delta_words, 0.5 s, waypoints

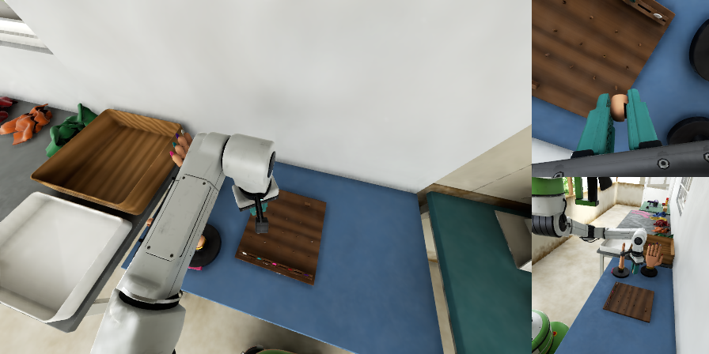R -23 465 180, 0 100 1, -94 1 -35, 19. Base. Head 10 59. Camera 1439, 0 86 52, 100 0 0

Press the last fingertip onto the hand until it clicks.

R left 94 up 73 near 43 ccw 40 close 9 B500500500 E500500
